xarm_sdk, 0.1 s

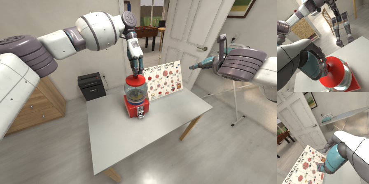R 720 -334 1141, 74 35 -57, 43 -90 0, 27, tips 21 25 153, 22 92 155, 9 54 93. L 736 20 1104, 1 -2 -100, 87 48 0, 24, tips 22 -35 153, 34 -80 154, 9 -80 154. Base. Head 0 41. Camera 227 0 1378, 75 0 -66, 0 -100 0
right.set_servo_cartesian([720.4, -334.0, 1141.2, -179.9, -55.0, 25.1])
right.set_gripper_position(196)
right.move_thumb(21.3, 25.1, 153.2)
right.move_index(21.9, 91.6, 154.8)
right.move_middle(8.7, 54.2, 92.5)
left.set_servo_cartesian([736.3, 19.6, 1103.9, -179.9, 1.1, 119.0])
left.set_gripper_position(174)
left.move_thumb(22.0, -35.2, 152.7)
left.move_index(33.8, -80.1, 154.4)
left.move_middle(9.0, -79.8, 153.5)
base.move(0.0, 0.0, 0.0)
head.move(0.1, 41.4)

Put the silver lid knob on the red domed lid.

right.set_servo_cartesian([720.2, -333.6, 1141.6, -179.9, -55.1, 25.2])
right.set_gripper_position(199)
right.move_thumb(21.2, 24.9, 153.2)
right.move_index(22.2, 91.9, 154.7)
right.move_middle(8.7, 55.1, 91.9)
left.set_servo_cartesian([736.3, 18.9, 1102.9, -180.2, 0.1, 99.5])
left.set_gripper_position(67)
left.move_thumb(23.1, -61.2, 144.7)
left.move_index(31.7, -66.7, 150.3)
left.move_middle(8.7, -70.3, 149.6)
base.move(-0.1, 0.0, 0.0)
head.move(0.2, 41.4)
